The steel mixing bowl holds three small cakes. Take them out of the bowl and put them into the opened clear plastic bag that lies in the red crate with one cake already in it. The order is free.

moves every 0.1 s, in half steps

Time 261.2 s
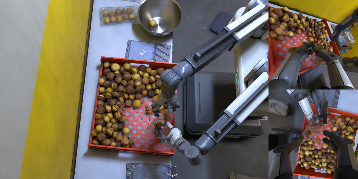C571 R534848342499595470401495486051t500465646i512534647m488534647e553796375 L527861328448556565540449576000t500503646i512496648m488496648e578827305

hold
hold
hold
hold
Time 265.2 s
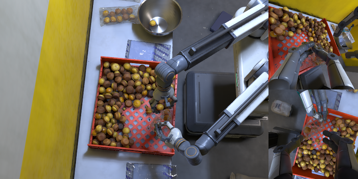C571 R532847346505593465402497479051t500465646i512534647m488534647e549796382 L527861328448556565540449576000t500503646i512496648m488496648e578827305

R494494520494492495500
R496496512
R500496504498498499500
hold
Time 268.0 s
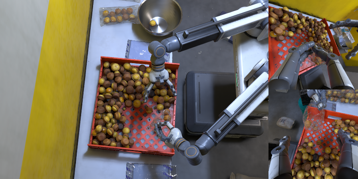C571 R530855363510575435402497482126t500426646i512574646m488574646e547812413 L528861328448556565540449576000t500503646i512496648m488496648e578827305

R501536516473504495500
R503540506473506495500
R504542497471506494500
R504546488473504495500
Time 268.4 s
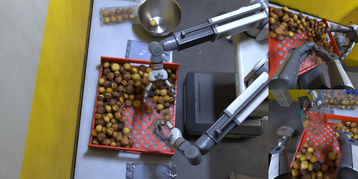C571 R530864364510558419401498486126t500425645i512574646m488575646e548827421 L527861328448556565540449576000t500503646i512496648m488496648e578827305

R503550481473504495500
R506550476473506495500
R506548476475506496500
R506542476477504497500
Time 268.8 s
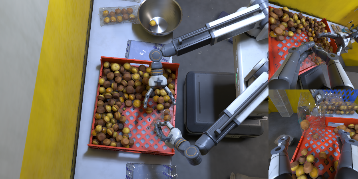C571 R530874359509544410401499490126t500425645i512574646m488575646e549844422 L527861328448556565540449576000t500503646i512496648m488496648e578827305

R504538479479504496500
R504530484486504497500
R504520488489502499500
R503510495494502499500
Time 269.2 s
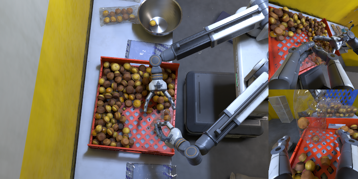C571 R531881355507532405400500492126t500425645i512574646m488575646e549855421 L527861328448556565540449576000t500503646i512496648m488496648e578827305

hold
R502498501500500500500
hold
hold
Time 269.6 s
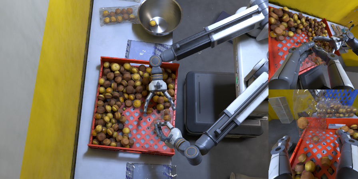C571 R531881355507531405400500492126t500425645i512574646m488575646e549856421 L527861328448556565540449576000t500503646i512496648m488496648e578827305

hold
hold
hold
hold
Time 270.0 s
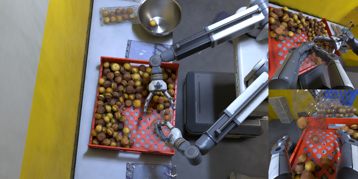C571 R531881355507532405400500492126t500425645i512574646m488575646e549856421 L527861328448556565540449576000t500503646i512496648m488496648e578827305

hold
hold
hold
hold
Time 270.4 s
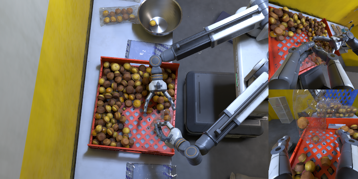C571 R531881355507532405400500492126t500425645i512574646m488575646e549856421 L527861328448556565540449576000t500503646i512496648m488496648e578827305

hold
hold
hold
hold
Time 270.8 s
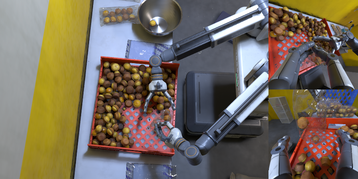C571 R531881355507532405400500492126t500425645i512574646m488575646e549856421 L527861328448556565540449576000t500503646i512496648m488496648e578827305

hold
hold
hold
hold
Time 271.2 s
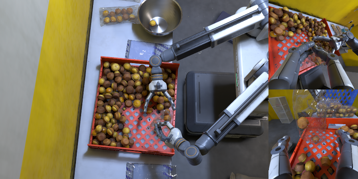C571 R531881355507532405400500492126t500425645i512574646m488575646e549856421 L527861328448556565540449576000t500503646i512496648m488496648e578827305

hold
hold
hold
R501502489500492500500
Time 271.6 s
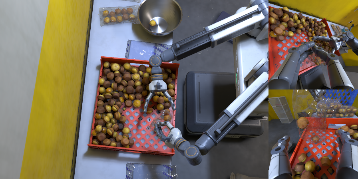C571 R531881355508532405400500492126t500425645i512574646m488575646e549856421 L527861328448556565540449576000t500503646i512496648m488496648e578827305

R499508477498484499500
R497514467498478499500
R499516463500478500500
R503516461500482500500
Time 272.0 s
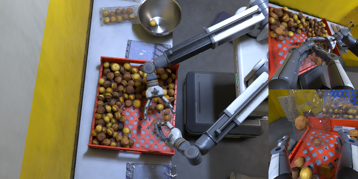C571 R530884348520531407402500479126t500425645i512574646m488575646e541859414 L527861328448556565540449576000t500503646i512496648m488496648e578827305

R505514460500488500500
R509512462
R511510463499498502500
R512506468
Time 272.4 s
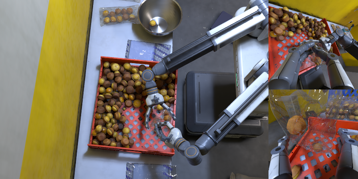C571 R532888339526531408404500473126t500425645i512574646m488575646e538862406 L527861328448556565540449576000t500503646i512496648m488496648e578827305

R508504477
R506502489
hold
hold
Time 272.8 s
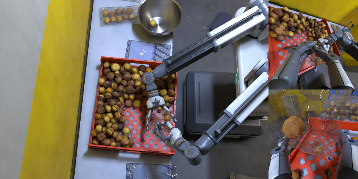C571 R533888336526531408404500473126t500425645i512574646m488575646e539863403 L527861328448556565540449576000t500503646i512496648m488496648e578827305

hold
hold
Rt500508500i500492500m500492500
R501498498t500513500i500488500m500487500
